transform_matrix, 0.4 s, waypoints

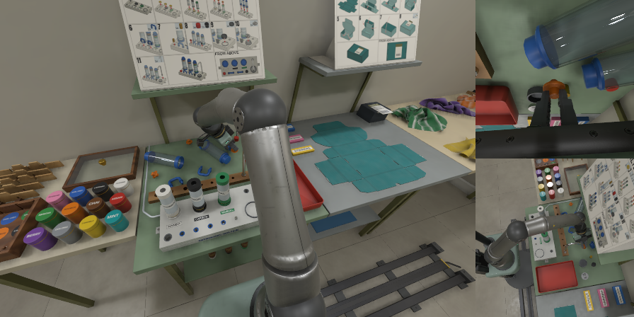R 626 -34 74, 11 -53 -84, 98 20 0, 12. Base. Camera 12 127 603, 70 -20 -69, -28 -96 0
matrix: -0.165 0.981 0.106 0.626 0.823 0.196 -0.534 -0.034 -0.544 0.000 -0.839 0.074; gripper: 0.012
base: 0.000 0.000 0.000

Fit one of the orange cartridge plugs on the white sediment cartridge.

matrix: -0.268 0.948 0.171 0.541 0.797 0.318 -0.513 0.065 -0.540 -0.001 -0.841 0.170; gripper: 0.006
